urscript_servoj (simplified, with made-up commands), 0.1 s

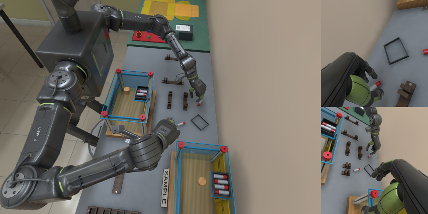R joints 84 86 -71 109 122 -71 -43, 392 -324 311, 4 9 -100, 42 90 9, 64, tips 15 7 124, 23 86 125, 7 86 125, -10 40 66, -21 39 60. L joints 71 28 -90 84 56 -46 31, 563 45 78, -1 0 -100, -82 57 1, 12, tips 15 -28 124, 15 -67 126, 7 -43 75, -10 -40 66, -22 -39 60. Torso joints 449. Base. Camera 393 -574 892, -3 55 -83, 100 9 3
right: servoj([1.4732, 1.4992, -1.2356, 1.8977, 2.1355, -1.2430, -0.7537])
right: rq_move(84)
right: set_thumb([0.015, 0.007, 0.124])
right: set_index([0.023, 0.086, 0.125])
right: set_middle([0.007, 0.086, 0.125])
right: set_ring([-0.010, 0.040, 0.066])
right: set_little([-0.021, 0.039, 0.060])
left: servoj([1.2421, 0.4853, -1.5732, 1.4607, 0.9791, -0.8068, 0.5446])
left: rq_move(222)
left: set_thumb([0.015, -0.028, 0.124])
left: set_index([0.015, -0.067, 0.126])
left: set_middle([0.007, -0.043, 0.075])
left: set_ring([-0.010, -0.040, 0.066])
left: set_little([-0.022, -0.039, 0.060])
set_torso([0.449])
set_base([0.000, 0.000, 0.0000])

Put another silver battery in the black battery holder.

right: servoj([1.4741, 1.4993, -1.2348, 1.8979, 2.1364, -1.2442, -0.7530])
right: set_index([0.023, 0.087, 0.125])
right: set_middle([0.007, 0.087, 0.125])
left: servoj([1.2035, 0.4172, -1.5763, 1.2902, 0.9524, -0.7502, 0.5526])
left: set_thumb([0.015, -0.027, 0.124])
left: set_little([-0.021, -0.039, 0.059])
